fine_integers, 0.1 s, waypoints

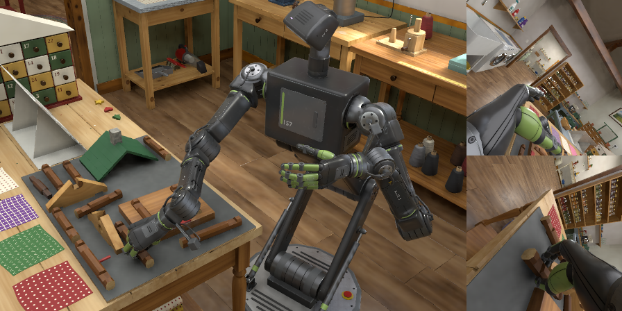R 660 -169 30, -14 -51 -85, 96 -28 0, 23, tips 15 27 125, 24 66 126, 6 66 125, -10 40 66, -21 39 60. L 424 171 363, 23 -97 3, -97 -23 -4, 96, tips 15 12 123, 21 -106 124, 4 -106 125, -13 -107 122, -28 -104 102. Base. Camera 1354 708 1049, -66 -52 -54, -62 79 0
66009,-16935,3001,21893,16425,-6228,2348,1477,2737,12474,2386,6555,12580,593,6617,12541,-1012,4035,6626,-2141,3919,5973,42352,17109,36274,13386,-11056,14279,9600,1503,1197,12309,2112,-10565,12424,397,-10618,12530,-1257,-10690,12154,-2815,-10437,10222,0,0,0

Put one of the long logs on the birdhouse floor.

65971,-16922,3012,21893,16426,-6233,569,1782,5562,11468,2180,5143,12168,548,5409,12023,-1012,4035,6326,-2041,3919,5673,42357,17108,36274,13382,-11071,14282,9600,1502,1195,12310,2112,-10562,12425,397,-10616,12531,-1257,-10692,12153,-2815,-10435,10223,-13,-21,-1
